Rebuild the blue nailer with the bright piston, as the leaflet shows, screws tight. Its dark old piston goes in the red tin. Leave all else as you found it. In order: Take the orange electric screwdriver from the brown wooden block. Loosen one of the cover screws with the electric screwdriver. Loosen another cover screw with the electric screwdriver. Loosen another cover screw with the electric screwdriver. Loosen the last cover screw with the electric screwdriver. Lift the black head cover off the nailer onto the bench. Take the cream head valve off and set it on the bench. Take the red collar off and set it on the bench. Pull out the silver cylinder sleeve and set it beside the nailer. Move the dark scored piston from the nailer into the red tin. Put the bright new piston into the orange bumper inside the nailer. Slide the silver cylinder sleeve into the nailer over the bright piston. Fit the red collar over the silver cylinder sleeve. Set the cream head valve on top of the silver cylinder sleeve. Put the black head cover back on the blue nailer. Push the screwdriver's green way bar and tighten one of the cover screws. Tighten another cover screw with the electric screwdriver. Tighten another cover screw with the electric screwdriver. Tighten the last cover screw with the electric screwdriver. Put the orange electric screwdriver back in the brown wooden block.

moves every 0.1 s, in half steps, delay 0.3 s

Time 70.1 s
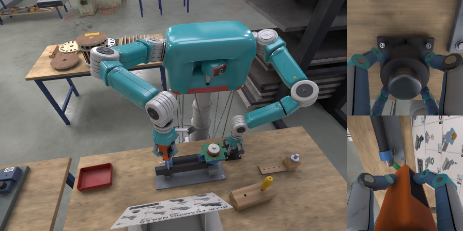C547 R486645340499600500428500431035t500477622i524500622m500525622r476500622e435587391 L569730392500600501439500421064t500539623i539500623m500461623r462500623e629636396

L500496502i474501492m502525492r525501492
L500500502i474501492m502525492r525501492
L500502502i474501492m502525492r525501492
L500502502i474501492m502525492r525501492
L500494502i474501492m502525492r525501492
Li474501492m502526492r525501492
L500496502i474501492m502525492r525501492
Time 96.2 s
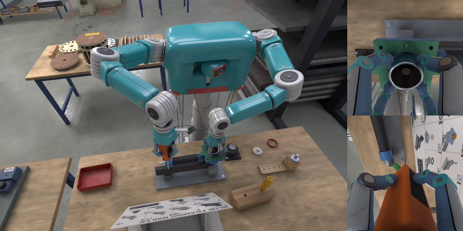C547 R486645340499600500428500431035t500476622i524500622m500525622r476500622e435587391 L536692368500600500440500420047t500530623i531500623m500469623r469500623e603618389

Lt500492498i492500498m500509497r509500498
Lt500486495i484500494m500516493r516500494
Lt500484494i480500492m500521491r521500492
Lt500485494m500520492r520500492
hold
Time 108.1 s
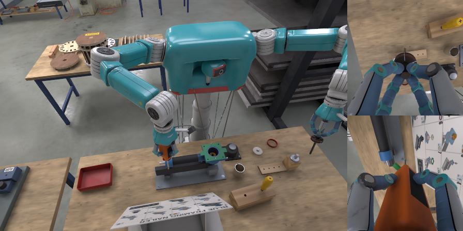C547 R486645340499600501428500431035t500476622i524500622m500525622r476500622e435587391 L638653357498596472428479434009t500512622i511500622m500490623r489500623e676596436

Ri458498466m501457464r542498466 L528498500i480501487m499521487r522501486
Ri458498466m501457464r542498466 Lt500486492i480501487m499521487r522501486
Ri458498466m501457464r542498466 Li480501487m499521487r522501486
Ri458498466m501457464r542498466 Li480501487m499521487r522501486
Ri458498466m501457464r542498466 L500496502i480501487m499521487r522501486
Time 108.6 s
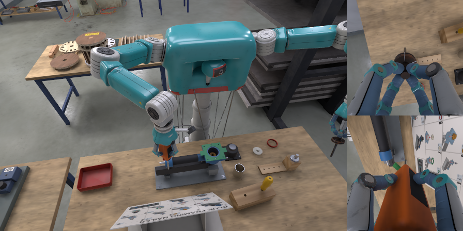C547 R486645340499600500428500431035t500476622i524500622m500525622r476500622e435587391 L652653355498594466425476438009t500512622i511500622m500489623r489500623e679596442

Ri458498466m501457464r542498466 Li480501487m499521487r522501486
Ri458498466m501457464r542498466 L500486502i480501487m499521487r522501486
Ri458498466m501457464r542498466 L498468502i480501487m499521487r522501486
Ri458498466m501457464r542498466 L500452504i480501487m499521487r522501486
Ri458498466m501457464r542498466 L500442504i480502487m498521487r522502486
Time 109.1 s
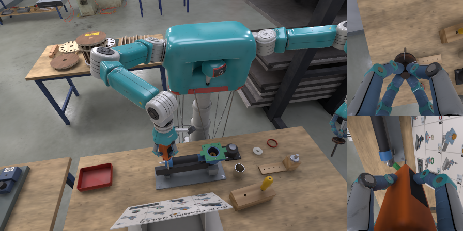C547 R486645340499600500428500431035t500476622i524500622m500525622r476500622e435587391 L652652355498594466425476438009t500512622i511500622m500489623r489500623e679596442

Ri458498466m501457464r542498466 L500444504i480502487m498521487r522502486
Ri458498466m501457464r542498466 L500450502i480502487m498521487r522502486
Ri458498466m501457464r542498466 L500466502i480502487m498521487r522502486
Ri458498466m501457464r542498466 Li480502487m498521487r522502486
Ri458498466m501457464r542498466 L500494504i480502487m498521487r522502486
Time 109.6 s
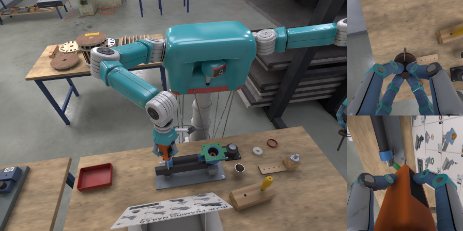C547 R486645340499600500428500431035t500476622i524500622m500525622r476500622e435587391 L652639355498594466425476438009t500512622i511500622m500489623r489500623e678593442

Ri458498466m501457465r542498467 Li480502487m498521487r522502486
Ri458498466m501457465r542498467 Li479502487m498521487r522502486
Ri458498466m501457465r542498467 Li479502487m498521487r522502486 B499500498
Ri458498466m501457464r542498466 Li480502487m498521487r522502486 B497500491
Ri458498466m501457465r542498467 Li480502487m498521487r522502486 B495500480
R498494506i458498466m501457465r542498467 L498496504i479502487m498521487r522502486 B492500469
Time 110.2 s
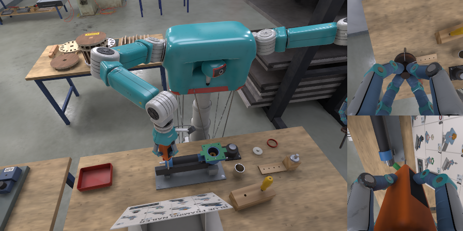C547 R486645340499600500428500431035t500476622i524500622m500525622r476500622e435587391 L652637355498594466425476438009t500512622i511500622m500489623r489500623e678592443

Ri458498466m501457465r542498467 Li479502487m498521487r522502486 B490499459
Ri458498466m501457465r542498467 L498496502i479502487m498521487r522502486 B487498451
R498496502i458498466m501457465r542498467 Li479502487m498521487r522502486 B485496442
Ri458498466m501457465r542498467 Li479502486m498521486r522502486 B483495431
Ri458498466m501457465r542498467 L498496502i479502486m498521486r522502486 B482494420
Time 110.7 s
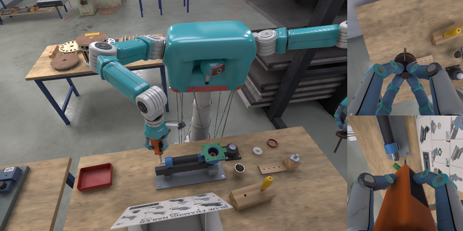C547 R474645350499600500422500438035t500476622i524500622m500525622r476500622e428587408 L641637349494594466420476446009t500512622i511500622m500489623r489500623e675592431

R500494504i458498466m501457465r542498467 Li479502487m498521487r522502486 B480493411
Ri458498466m501457465r542498467 L498496502i480502487m498521487r522502486 B479491403
R500494502i458498466m501457465r542498467 L500496502i480502487m498521487r522502486 B480489397
Ri458498466m501457465r542498467 Li479502487m498521487r522502486 B481487394
R498496502500502500500i458498466m501457465r542498467 L498498500i479502487m498521487r522502486 B481485394
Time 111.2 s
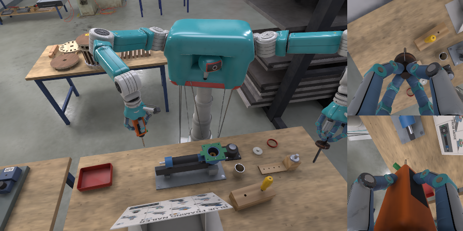C547 R452645375499600501410500455035t500476622i524500622m500525622r476500622e420587444 L616637339488594468410476464009t500512622i511500622m500490623r489500623e666592412

R500496502i458498466m501457465r542498467 Li479502487m498521487r522502486 B482483396
Ri458498466m501457465r542498467 Li479502487m498521487r522502486 B484481401
Ri458498466m501457465r542498467 Li479502486m498521486r522502486 B485479406
Ri458498466m501457465r542498467 Li479502486m498521486r522502486 B486477412
Ri458498466m501457465r542498467 Lt499486492i479502487m498521487r522502486 B488475418
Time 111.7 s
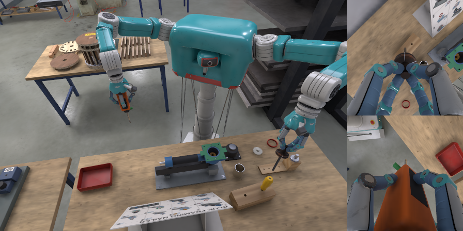C547 R432645414499600501401500483035t500476622i524500622m500525622r476500622e419587488 L578637333479594473403476491009t500512622i511500622m500490623r489500623e646593388

Ri458498466m501457465r542498467 Lt499486492i480502487m498521487r522502486 B490473427
Ri458498466m501457465r542498467 L502496500t499486492i480502487m498521487r522502486 B491471436
R500496498i458498466m501457465r542498467 Lt499486492i479502487m498521487r522502486 B494470449
R502496498500498500500t500531481i458498466m501457465r542498467 L504496500t499486492i479502487m498521487r522502486 B496468461
R500496500i458498466m501457465r542498467 Lt499486492i480502487m498521487r522502486 B499467481
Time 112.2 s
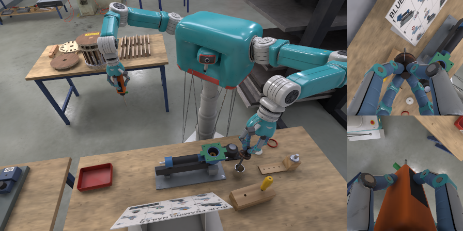C547 R423645443500600501400500504035t500476622i524500622m500525622r476500622e425587516 L550637334474594478404476511009t500512622i511500622m500490623r489500623e629592375

R504496496i458498466m501457465r542498467 L506498498t499486492i480502487m497521487r522502486 B499466485
Ri458498466m501457465r542498467 Lt499486492i480502487m497521487r522502486 B499465488
Ri458498466m501457465r542498467 Lt499486492i480502487m497521487r522502486 B499465487
Ri458498466m501457465r542498467 Lt499486492i480502487m497521487r522502486 B501464492
Ri458498466m501457465r542498467 L502496502t499486492i480502487m497521487r522502486 B506463490
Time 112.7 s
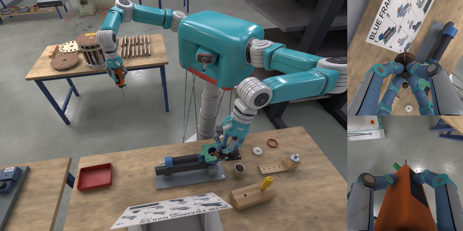C547 R419645455500600501401500513035t500476622i524500622m500525622r476500622e428587527 L534637334472594480405476520009t500512622i511500622m500490623r489500623e618592367

Ri458498466m501457465r542498467 Lt499486492i480502487m497521487r522502486 B516462487
Ri458498466m501457465r542498467 Lt499486492i480502487m497521487r522502486 B526462480
Ri458498466m501457465r542498467 Lt499486492i480502487m497521487r522502486 B534462468
R496498500i458498466m501457465r542498467 Lt499486492i480502487m497521487r522502486 B541461458
Ri458498466m501457465r542498467 L498496502t499486492i480502487m497520487r522502486 B545460453
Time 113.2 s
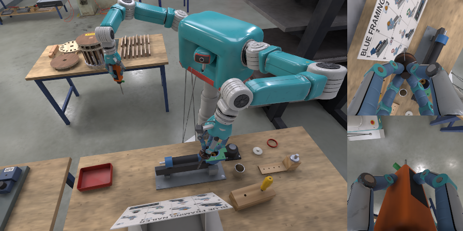C547 R409645466500600501403499525035t500476622i524500622m500525622r476500622e426587536 L510637333469594484408476532009t500512622i511500622m500490623r489500623e597592356

Ri458498466m501457465r542498467 Lt499486492i480502487m497520487r522502486 B546459453
R500496502i458498466m501457465r542498467 Lt499486492i480502487m497520487r522502486 B545457455
Ri458498466m501457465r542498467 Lt499486492i480502487m497520487r522502486 B541456463
Ri458498466m501457465r542498467 Lt499486492i480503487m497520487r522503486 B534454474
Ri458498466m501457465r542498467 Lt499486492i480503487m497520487r522503486 B525453487
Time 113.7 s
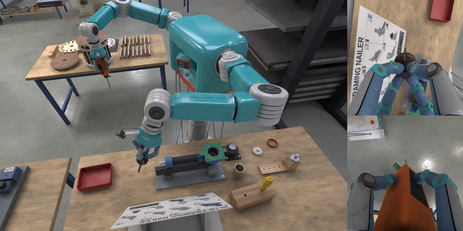C547 R387645485500600501411500546035t500476622i524500622m500525622r476500622e419587550 L454637332467594491418476551009t500512622i511500622m500489623r489500623e539592333

R510492501i458498466m501457465r542498467 L512494501t499486492i480503487m497520487r522503486 B514451502
Ri458498466m501457465r542498467 Lt499486492i480503487m497520487r522503486
R510490499i458498466m501457465r542498467 Lt499486492i480503487m497520487r522503486
Ri458498466m501457465r542498467 Lt499486492i480503487m497520487r522503486
Ri458498466m501457465r542498467 Lt499486492i480503487m497520487r522503486
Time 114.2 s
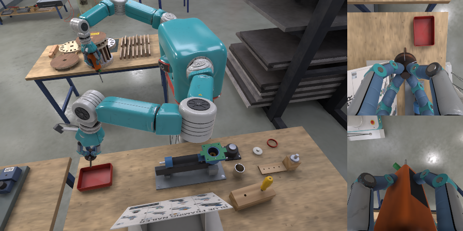C547 R373646497501600501419500558035t500476622i524500622m500525622r476500622e414587555 L419638337466594496426476562009t500512622i511500622m500489623r489500623e512592327

R496500506t500531480i458498466m501457465r542498467 Lt499486492i480503487m497520487r522503486
Ri458498466m501457465r542498467 Lt499486492i480503487m497520487r522503486
Ri458498466m501457465r542498467 Lt499486492i480503487m497520487r522503486
Ri458498466m501457465r542498467 Lt499485492i480503487m497520487r522503486
Ri458498466m501457465r542498467 Lt499485492i480503487m497520487r522503486
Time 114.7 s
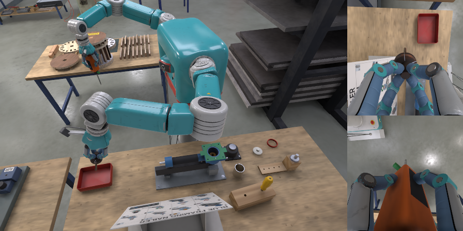C547 R372645492501600501416500555035t500476622i524500622m500525622r476500622e412587552 L425637333466594494423476559009t500512622i511500622m500489623r489500623e516592327

Ri458498466m501457465r542498467 Li480503487m497520487r522503486
Ri458498466m501457465r542498467 L496502502t499485491i480503487m497520487r522503486 B500500500
Ri458498466m501457465r542498467 L489514507t499485491i480503487m497520487r522503486
Ri458498466m501457465r542498467 L477530511t499485491i480503487m497520487r522503486
R505494508i458498466m501457465r542497467 L462542526t499485491i480503487m497520487r522503486
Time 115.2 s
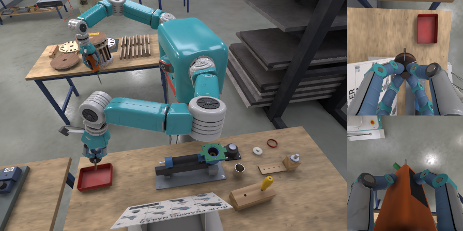C547 R373645493500600501416500555035t500476622i524500622m500525622r476500622e411587551 L425637334466594495423476559009t500512623i511500622m500489623r489500623e516593327

R509492511i458498466m501457465r542497467 L458548533t499485491i480503487m497520487r523503486
R504494502i458498466m501457465r542497467 L454564531t499485491i480503487m497520487r523503486
R498496494i458498466m501457465r542497467 L446574527t499485491i480503487m497520487r522503486
Ri458498466m501457465r542497467 L440576530t499485491i480503487m497520487r523503485
Ri458498466m501457465r542497467 L442576534498500502500t499485491i480503487m497520487r523503485
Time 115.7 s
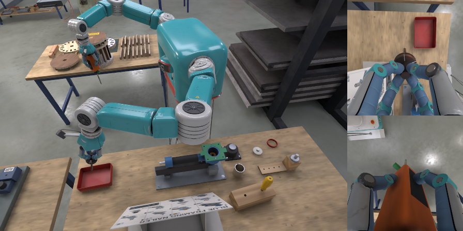C547 R373645493500600501416500555035t500476622i524500622m500525622r476500622e412587553 L416649339466594495423476559009t500512623i511500622m500489623r489500623e504598328

Ri458497466m501457465r542497467 L445574537498500506500t499485491i480503487m497520487r523503485
R506494500i458497466m501457465r542497467 L448574535497500510500t499485491i480503487m497520487r523503485
R502494498i458497466m501457465r542497467 L446576531497500516500t499485491i480503487m497520487r523503485e456540523
R500496498i458497466m501457465r542497467 L444576532497498522500t499485491i480503487m497520487r523503485e462546524
Ri458497466m501457465r542497467 L446576533497498522500t499485491i480503487m497520487r523503485e460556527
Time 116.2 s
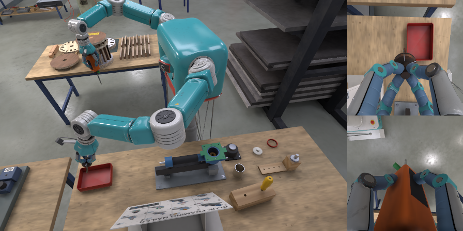C547 R373645493500600501416500555035t500476622i524500622m500525622r476500622e413587553 L399671348464593494424474559009t500512623i511500622m500489623r489500623e487611333

Ri458497466m501457465r542497467 L452578531497500522500t499485491i480503487m497520487r523503485
Ri458497466m501457465r542497467 L464576524495500520500t499485491i480503487m497520487r523503485
Ri458497466m501457465r542497467 L475568516497500518500i480503487m497520487r523503485
Ri458497466m501457465r542497467 L487558509497500514500t499485490i480503487m497520487r523503485
Ri458497466m501457465r542497467 L496540504497500510500t499485490i480503487m497520487r523503485
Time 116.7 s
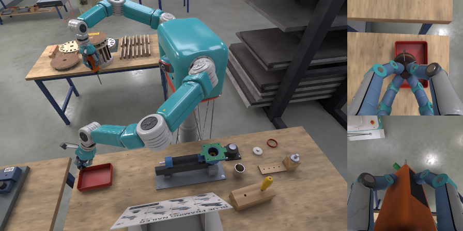C547 R373645492500600501416500555035t500476622i524500622m500525622r476500622e412587553 L384693357448585491429463560009t500512623i511500622m500489623r489500623e477625341

Ri458497466m501457465r542497467 L500516502t499485491i480503487m497520487r523503485
Ri457497466m501457465r542497467 Lt499485491i480503487m497520487r522503485
Ri457497466m501457465r542497467 L504496500500500502500t499485491i480503487m497520487r523503485
Ri458497466m501457465r542497467 Lt499485491i480503487m497520487r522503485
Ri458497466m501457465r542497467 Lt499485491i480503487m497520487r522503486
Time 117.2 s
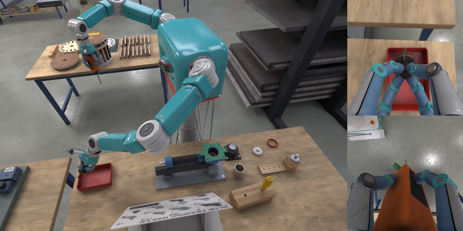C547 R373645492500600501416500555035t500476622i524500622m500525622r476500622e412587553 L380705358441580490432458560009t500512622i511500622m500489623r489500623e476633344

Ri458497466m501458465r542497467 L504502502t499488493i483503489m497517490r519503488
Ri457497466m501458465r542497467 L505516508t499489494i485503491m497515491r517503490
Ri457497466m501458465r542497467 L509528511t499490494i486503492m497514492r516503491
Ri458497466m501458465r542497467 L507534509t499490495i487503493m497513493r515503492
Ri458497466m501458465r542497467 L506534504t499491495i488503493m497512493r515503492
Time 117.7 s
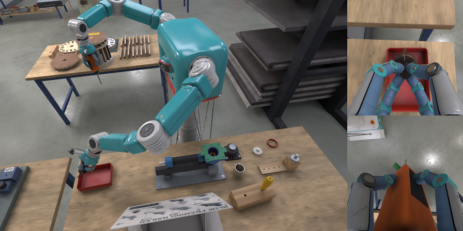C547 R373645492500600501416500555035t500476622i524500622m500525622r476500622e412587553 L381706359441580490432457560009t500512622i512500622m500489623r489500623e476634344

Ri457497466m501458465r542497467 L508534503t499491495i488503493m497512494r514503492
Ri457497466m501458465r542497467 L510532503t499491495i488503494m497511494r514503492
Ri457497466m501458465r542497467 L518526503t499491495i489503494m497511494r514503492
Ri458497466m501458465r542497467 L522522505t499491495i489503494m497511494r514503492
Ri458497466m501458465r542497467 L524520504t499491495i489503494m497511494r513503492
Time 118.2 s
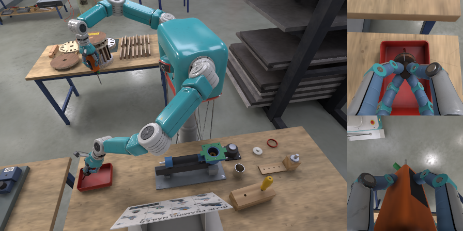C547 R373645492500600501416500555035t500476622i524500622m500525622r476500622e412587552 L382716360441580490432457560010t500512622i512500622m500489623r489500623e476641346

Ri457497466m501458465r542497467 L520520505t499492496i489503494m497511494r513503493
Ri457497466m501458465r542497467 L516518503t499492496i490503495m497511494r515503492
Ri457497466m501458466r542497467 L516518503t499492496i490503495m497512494r515503492
Ri457497466m501458466r542497467 L514514503t499492496i490503495m497512494r516503491
Ri457497466m501458466r542497467 L512514503t499493496i490503495m497512493r515503491
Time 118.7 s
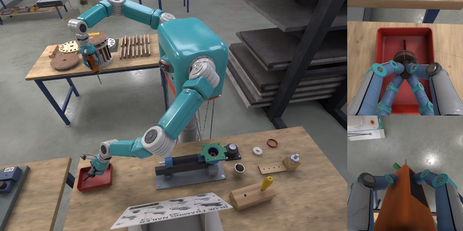C547 R373645492500600501416500555035t500476622i524500622m500525622r476500622e412587552 L387723361440580490432457560010t500512622i511500622m500488623r488500623e479645346

Ri457497466m501458466r542497467 L510512503t499493496i491502495m496513493r515502491e498502502
Ri457497466m501458466r542497467 L508508501t499493497i491502496m496513493r515502492e498500502
Ri457497466m501458466r542497467 L504500500t499493497i491502496m496513493r515502492
Ri457497466m501458466r542497467 Lt499493497i491502496m496513493r515502492
Ri457497466m501458466r542497467 Lt499493497i491502496m496513493r516502491
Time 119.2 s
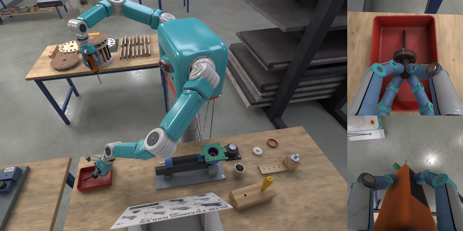C547 R373645492500600501416500555035t500476622i524500622m500525622r476500622e412587552 L390728362440579489432457560010t500511622i512500622m500488624r488500624e480647346

Ri457497466m501458466r542497467 Lt499493497i491502496m496514492r516502490
Ri457497466m501458466r542497467 Lt500496498i494501498m498508496r510501495
Ri457497466m501458466r542497467 Lt500499499i499500499m500501499r502500499
Ri457497466m501458466r542497467 Lt500501500i501500500m500499500r499500500
Ri457497466m501458466r542497467 Lt500503500i503500500m500498500r498500500
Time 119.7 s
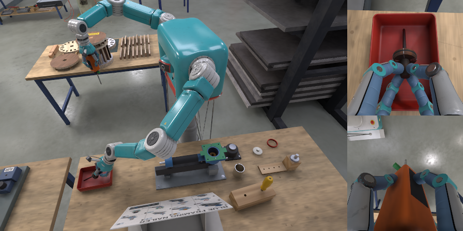C547 R373645492500600501416500555035t500476622i524500622m500525622r476500622e412587552 L390728361440579489432457560010t500512622i512500622m500488624r488500624e481647346

Ri457497466m501458466r542497467 Lt500504500i504500500m500497499r497500499
Ri457497466m501458466r542497467 Lt500506500i506500500m500493499r492500499
Ri457497466m501458466r542497467 Lt500505501i505500501
Ri457497466m501458466r542497467 Li504500501m500496500r496500500
Ri457497466m501458466r542497467 L502490500500500496500t500502501
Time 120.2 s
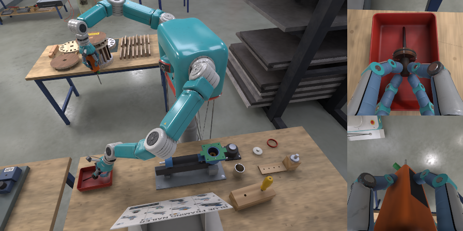C547 R373645492500600501416500555035t500476622i524500622m500525622r476500622e412587552 L390728361441580490432457560018t500515622i515500622m500484623r484500624e480647346

Ri457497466m501458466r542497467 L500472500501500488500
Ri457497466m501458466r542497467 L500450500503500480500
Ri457497466m501458466r542497467 L500432500506500472500
Ri457497466m501458466r542497467 L502422498506500466500
Ri457497466m501458466r542497467 L504416496506500464500
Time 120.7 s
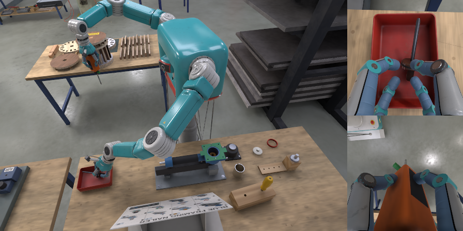C547 R373645492500600501416500555035t500476622i524500622m500525622r476500622e412587552 L390724361446583490430461560027t500520623i520500623m500479623r479500623e478641345

Ri457497466m501458466r542497467 L511416491506500462500
Ri457497466m501458466r542497467 L521420485506502462500
Ri457497466m501458466r542497467 L531424480506502462500
Ri457497466m501458466r542497467 L538428472508500462500
Ri457497466m501458466r542497467 L544428469506500468500
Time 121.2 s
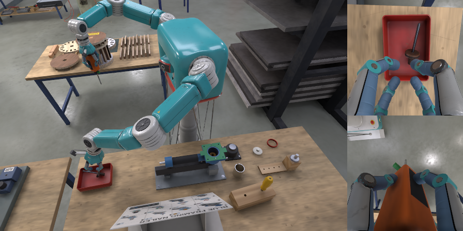C547 R373645492500600501416500555035t500476622i524500622m500525622r476500622e412587552 L392704360475597495421483559027t500520623i520500623m500479623r479500623e472625345

Ri457497466m501458466r542497467 L553424463503500482500
Ri457497466m501458466r542497467 L561420460
Ri457497466m501458466r542497467 L565418456
Ri457497466m501458466r542497467 L563420458
R502494502i457497466m501458466r542497467 L555424461
